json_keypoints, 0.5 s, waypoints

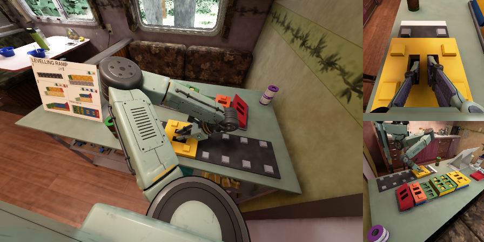R 550 101 39, 0 72 -69, 100 0 0, 17. Base. Head 14 50. Camera 231 19 543, 62 15 -77, 24 -97 0
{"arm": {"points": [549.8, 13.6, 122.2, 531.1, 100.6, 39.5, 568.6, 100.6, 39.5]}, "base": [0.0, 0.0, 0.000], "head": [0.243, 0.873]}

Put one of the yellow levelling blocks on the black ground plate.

{"arm": {"points": [549.4, 14.5, 119.2, 523.9, 100.8, 35.7, 575.6, 100.7, 36.0]}, "base": [-0.1, 0.2, 0.000]}
